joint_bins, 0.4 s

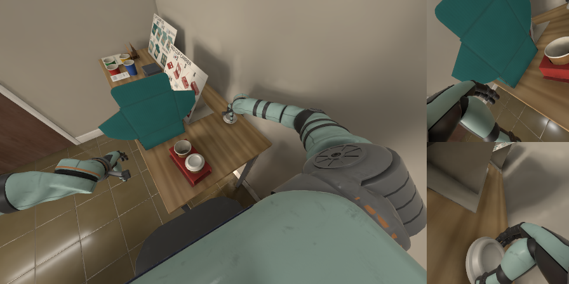R joints 37 55 -49 73 49 -55 73, 554 -413 845, 0 0 -100, 93 -36 0, 62, tips 13 1 105, 17 76 106, 3 76 106. L joints 75 61 -92 131 55 -80 117, 403 140 978, 0 -1 -100, -99 16 0, 70, tips 12 2 105, 18 -80 105, 3 -80 105. Torso joints 339. Base. Head -28 54. Camera 79 -35 1457, 48 -28 -83, -47 -88 2

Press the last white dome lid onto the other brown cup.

130 134 130 196 135 62 182 150 128 128 128 128 128 128 128 128 128 128 128 128 128 128 128 128 220 128 128 128 128 128 128 128 128 128 128 128 128 128 128 128
